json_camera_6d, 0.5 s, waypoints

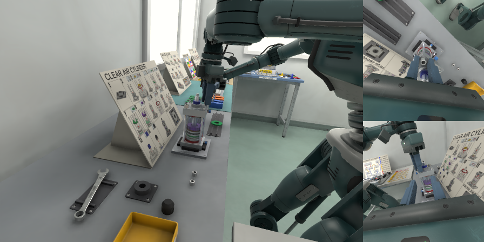R 114 -142 864, -32 33 -89, -95 -18 27, 34. L 86 -72 717, -9 93 36, 21 37 -90, 21. Base. Camera 1143, 7 -93 -37
{"right": {"position": [0.114, -0.142, 0.864], "rotation": [0.067, -0.926, -0.372, -0.946, -0.178, 0.271], "gripper": 0.034}, "left": {"position": [0.086, -0.072, 0.717], "rotation": [0.973, -0.001, 0.230, 0.214, 0.373, -0.903], "gripper": 0.021}, "base": [0.000, 0.000, 0.000]}

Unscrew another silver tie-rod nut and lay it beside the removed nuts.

{"right": {"position": [0.114, -0.142, 0.864], "rotation": [0.067, -0.926, -0.372, -0.946, -0.178, 0.271], "gripper": 0.034}, "left": {"position": [0.086, -0.072, 0.717], "rotation": [0.973, -0.001, 0.230, 0.214, 0.373, -0.903], "gripper": 0.000}, "base": [0.000, 0.000, 0.000]}
